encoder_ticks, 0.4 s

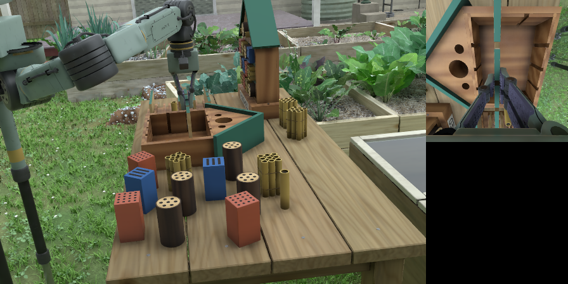R joints 55 104 -76 114 109 -97 -28, 650 37 143, 0 0 -100, -100 0 0, 8. Torso joints 619. Base. Camera 638 -1190 505, 6 93 -37, 99 -9 -7
2668,3234,1187,3344,3288,946,1733,8,619,0,0,2048

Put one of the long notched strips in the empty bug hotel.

2669,3206,1149,3368,3247,972,1742,0,619,0,0,2048
